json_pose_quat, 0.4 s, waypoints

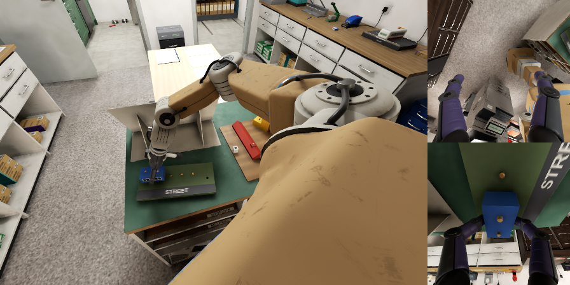R 471 -244 53, 27 24 -93, -65 76 1, 42, tips 0 -29 146, 0 30 147. L 383 425 630, 0 0 -100, 0 -100 0, 126, tips 0 75 146, 0 -74 147. Base. Head -56 49. Camera 60 -65 667, 37 -55 -75, -83 -56 0
{"right": {"position": [0.471, -0.244, 0.053], "rotation": [0.172, -0.338, 0.923, 0.068], "gripper": 0.042, "thumb": [0.000, -0.029, 0.146], "index": [0.000, 0.030, 0.147]}, "left": {"position": [0.383, 0.425, 0.630], "rotation": [0.000, 1.000, 0.000, 0.000], "gripper": 0.126, "thumb": [0.000, 0.075, 0.146], "index": [0.000, -0.074, 0.147]}, "base": [0.000, 0.000, 0.000], "head": [-0.974, 0.848]}

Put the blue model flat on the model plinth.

{"right": {"position": [0.471, -0.244, 0.046], "rotation": [0.173, -0.338, 0.923, 0.068], "gripper": 0.028, "thumb": [0.000, -0.028, 0.146]}, "left": {"position": [0.382, 0.425, 0.630]}}
